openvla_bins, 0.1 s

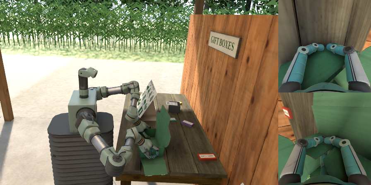R 112 419 1378, 64 66 40, -74 38 55, 6, tips 0 -13 145, 7 3 143, -11 7 145. L 69 337 1596, 53 71 46, 66 -69 30, 12, tips 0 15 144, 9 -5 143, -15 -6 145. Base. Camera 904, 5 -93 -36

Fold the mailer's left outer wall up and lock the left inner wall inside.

128 128 128 128 128 128 13 128 128 128 128 128 128 128 128 128 128 128 128 128 128 128 0 128 128 128 128 128 128 128 128 128 128 128 128
